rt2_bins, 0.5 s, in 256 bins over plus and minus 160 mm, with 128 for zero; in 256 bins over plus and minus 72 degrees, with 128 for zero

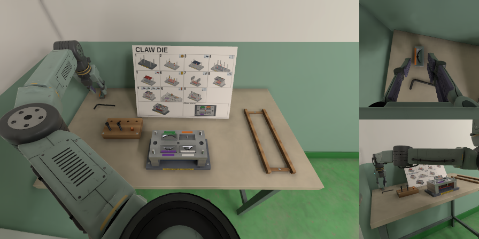R 858 404 52, 32 6 -95, 18 -98 0, 40. Base. Head 0 49. Camera 234 0 545, 66 0 -76, 0 -100 0

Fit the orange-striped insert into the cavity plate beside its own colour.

0 135 129 114 128 128 128 170 128 128 128 128 128
